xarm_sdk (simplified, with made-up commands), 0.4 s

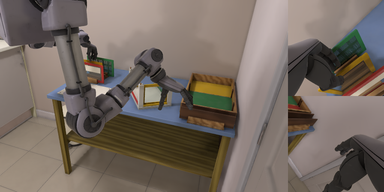R 420 -296 225, -2 -20 -98, 80 -59 11, 96, tips 15 -12 123, 26 105 124, 5 106 125, -16 106 122, -40 102 103. L 502 606 161, 0 0 -100, -92 -39 0, 23, tips 15 -28 124, 22 -66 125, 5 -65 125, -12 -66 121, -32 -66 110. Base. Camera -174 -818 673, 56 68 -46, 78 -62 4
right.set_servo_cartesian([420.2, -295.6, 225.0, 173.7, 9.7, 52.3])
right.set_gripper_position(850)
right.move_thumb(15.0, -12.1, 123.1)
right.move_index(25.9, 105.4, 124.4)
right.move_middle(5.0, 106.3, 125.3)
right.move_ring(-16.1, 106.2, 121.7)
right.move_little(-39.7, 102.0, 103.2)
left.set_servo_cartesian([501.8, 605.8, 160.7, -179.8, -0.2, -67.2])
left.set_gripper_position(200)
left.move_thumb(15.1, -28.1, 124.2)
left.move_index(22.2, -66.0, 125.2)
left.move_middle(5.0, -65.5, 125.3)
left.move_ring(-12.5, -66.2, 121.5)
left.move_little(-32.1, -66.4, 109.7)
base.move(0.0, 0.0, 0.0)

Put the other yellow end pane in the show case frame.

right.set_servo_cartesian([420.2, -295.6, 225.1, 173.7, 9.7, 52.3])
left.set_servo_cartesian([502.4, 605.9, 140.0, -180.0, 0.3, -67.2])
left.set_gripper_position(162)
left.move_thumb(15.3, -31.0, 123.9)
left.move_index(22.1, -64.4, 125.2)
left.move_middle(5.0, -63.5, 125.3)
left.move_ring(-12.2, -62.4, 121.5)
left.move_little(-31.2, -63.9, 109.7)
base.move(0.0, 0.1, 0.0)
